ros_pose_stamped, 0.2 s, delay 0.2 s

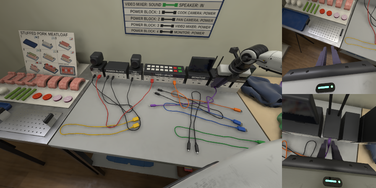R 456 -630 71, 34 -19 -92, -48 -88 0, 20. L 452 360 166, 50 0 -87, 0 -100 0, 20. Base. Head -22 45. Camera 146 -30 504, 66 -26 -71, -37 -93 0
right_pose: {position: {x: 0.4558, y: -0.6302, z: 0.0705}, orientation: {x: 0.949, y: -0.245, z: 0.191, w: 0.050}}
right_gripper: {position: 0.0199}
left_pose: {position: {x: 0.4518, y: 0.3597, z: 0.1661}, orientation: {x: -0.966, y: 0.002, z: -0.259, w: 0.000}}
left_gripper: {position: 0.0196}
base: {forward: 0.0000, left: 0.0000, turn_left: 0.000}
head: {pan: -0.377, tilt: 0.784}

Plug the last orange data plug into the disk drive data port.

right_pose: {position: {x: 0.4503, y: -0.6270, z: 0.0794}, orientation: {x: 0.949, y: -0.244, z: 0.192, w: 0.050}}
right_gripper: {position: 0.0258}
left_pose: {position: {x: 0.4519, y: 0.3595, z: 0.1661}, orientation: {x: -0.966, y: 0.002, z: -0.259, w: 0.000}}
base: {forward: 0.0000, left: -0.0001, turn_left: 0.000}
head: {pan: -0.375, tilt: 0.784}
